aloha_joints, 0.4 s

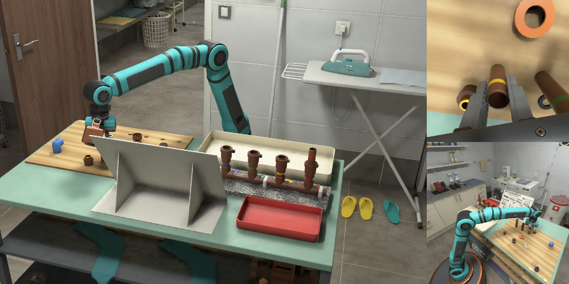R joints 2 17 82 0 81 -55, 827 -32 928, 0 0 -100, -80 60 0, 24. Base. Camera 1664 1472 1811, -61 -65 -46, -73 68 2
[0.042, 0.292, 1.434, 0.003, 1.410, -0.966, 0.22, 0.000, 0.000, 0.000]

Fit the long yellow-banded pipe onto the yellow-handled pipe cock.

[0.038, 0.259, 1.418, 0.003, 1.459, -0.962, 0.00, 0.000, 0.000, 0.000]
